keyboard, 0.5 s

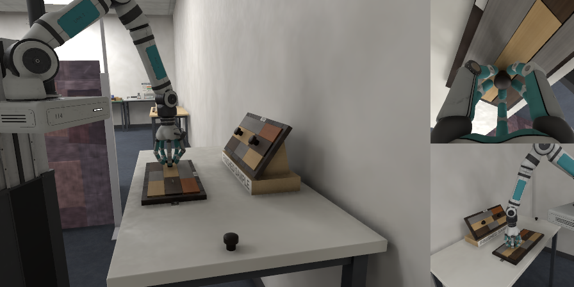R -193 312 1153, 0 100 0, -99 0 16, 37, tips 0 -27 146, 26 -8 147, 16 22 146, -16 21 146, -25 -9 146. Base. Camera 364, 0 21 98, 100 2 0

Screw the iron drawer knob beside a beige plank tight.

> q15 x22 thumb 0 7 0 index -4 0 0 middle -3 -5 0 ring 2 -2 0 little 4 2 0
